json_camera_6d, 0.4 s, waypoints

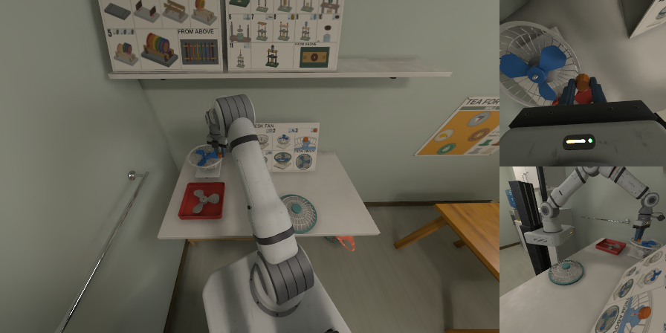R -165 -70 939, 0 70 72, 95 23 -23, 28. Base. Head -24 46. Camera 789, 0 -70 -72
{"arm": {"position": [-0.165, -0.070, 0.939], "rotation": [0.322, -0.678, 0.661, 0.947, 0.227, -0.228], "gripper": 0.028}, "base": [0.000, 0.000, 0.000], "head": [-0.419, 0.799]}

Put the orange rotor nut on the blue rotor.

{"arm": {"position": [-0.248, -0.102, 0.955], "rotation": [-0.146, -0.713, 0.686, 0.989, -0.106, 0.101], "gripper": 0.000}, "base": [0.000, 0.000, 0.001], "head": [-0.418, 0.799]}
